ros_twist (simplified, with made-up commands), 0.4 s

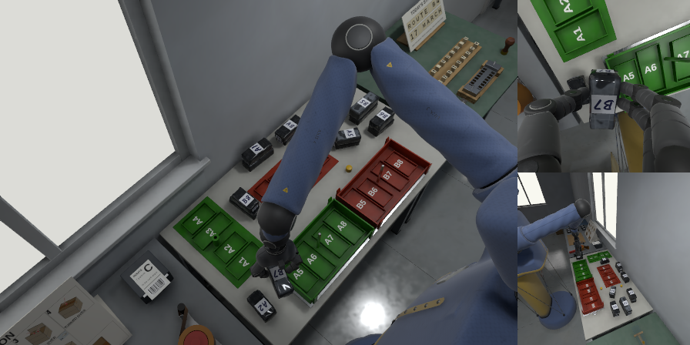R 510 149 148, 1 0 -100, -32 -95 -1, 47, tips 0 -35 176, 15 35 178, -15 35 178. Base. Camera 153 425 1402, 44 -31 -84, -64 -76 -6

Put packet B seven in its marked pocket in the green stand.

twist: {linear: {x: 0.008, y: -0.272, z: 0.041}, angular: {x: 0.00, y: 0.00, z: -1.23}}
gripper: {position: 0.032}
thumb: {thumb_x: 0.000, thumb_y: 0.000, thumb_z: 0.000}
index: {index_x: 0.000, index_y: 0.000, index_z: 0.000}
middle: {middle_x: 0.000, middle_y: 0.000, middle_z: 0.000}
cmd_vel: {linear: {x: 0.000, y: 0.000}, angular: {z: 0.000}}
